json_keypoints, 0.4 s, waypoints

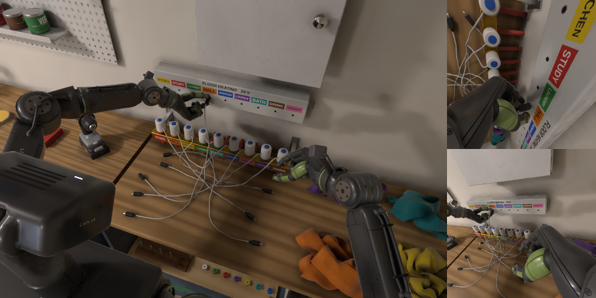R 437 -280 310, 1 72 -69, 100 0 2, 15, tips 15 26 124, 15 68 126, 6 43 75, -10 40 66, -22 39 60. L 722 35 246, 71 -70 -2, -6 -9 99, 9, tips 14 -30 124, 15 -65 126, 7 -44 69, -10 -42 61, -21 -39 55. Base. Camera -60 -299 875, 66 22 -72, 33 -94 1
{"right": {"points": [436.3, -366.7, 393.5, 419.9, -280.3, 310.1, 455.1, -280.2, 310.6], "thumb": [15.0, 25.6, 124.0], "index": [14.9, 68.3, 125.7], "middle": [6.3, 43.4, 74.6], "ring": [-9.7, 40.1, 66.3], "little": [-21.5, 39.3, 59.9]}, "left": {"points": [637.0, 119.1, 248.2, 721.6, 33.6, 260.3, 723.4, 36.3, 231.2], "thumb": [14.0, -30.1, 124.0], "index": [15.5, -64.9, 125.6], "middle": [6.5, -44.0, 68.8], "ring": [-9.8, -41.6, 60.7], "little": [-21.4, -39.5, 54.8]}, "base": [0.0, 0.0, 0.000]}

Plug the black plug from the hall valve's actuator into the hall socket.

{"right": {"points": [436.5, -366.9, 393.4, 420.0, -280.4, 310.0, 455.2, -280.3, 310.6], "thumb": [15.2, 25.4, 124.0], "index": [15.4, 68.0, 124.9], "middle": [6.4, 43.5, 73.8], "ring": [-9.7, 40.3, 66.3], "little": [-21.4, 39.3, 60.0]}, "left": {"points": [622.5, 114.5, 251.8, 706.3, 27.6, 259.2, 706.3, 30.3, 229.2], "thumb": [14.3, -29.9, 124.0], "index": [15.4, -64.7, 125.8], "middle": [6.6, -43.8, 74.3], "ring": [-9.8, -40.5, 66.2], "little": [-21.7, -39.5, 59.0]}}
